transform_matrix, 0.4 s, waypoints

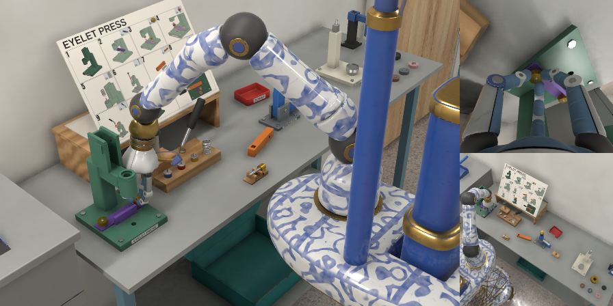R 501 280 43, 6 19 -98, -34 93 16, 15, tips 0 -18 146, 14 8 146, -7 11 144. Base. Camera -543 1037 1033, 57 -60 -56, -74 -68 -2
matrix: -0.938 -0.343 0.055 0.501 -0.327 0.925 0.193 0.280 -0.117 0.163 -0.980 0.043; gripper: 0.015; thumb: 0.000 -0.018 0.146; index: 0.014 0.008 0.146; middle: -0.007 0.011 0.144
base: 0.000 0.000 0.000

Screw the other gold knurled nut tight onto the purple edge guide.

matrix: -0.939 -0.341 0.053 0.499 -0.326 0.926 0.189 0.278 -0.113 0.160 -0.981 0.044; gripper: 0.003; thumb: 0.000 -0.019 0.146; index: 0.015 0.008 0.146; middle: -0.009 0.011 0.144
